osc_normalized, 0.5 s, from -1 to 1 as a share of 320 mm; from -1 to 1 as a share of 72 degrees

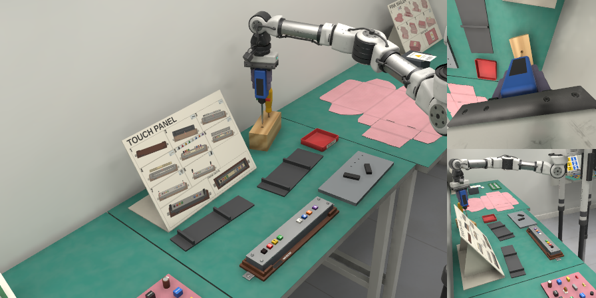R 911 -46 238, -1 1 -100, 93 37 0, 42. Base. Camera -88 1146 919, 61 -60 -52, -73 -69 -6

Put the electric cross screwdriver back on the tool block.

[0.001, 0.003, -0.022, 0.000, 0.000, 0.000, 0.42, 0.000, 0.000, 0.000]
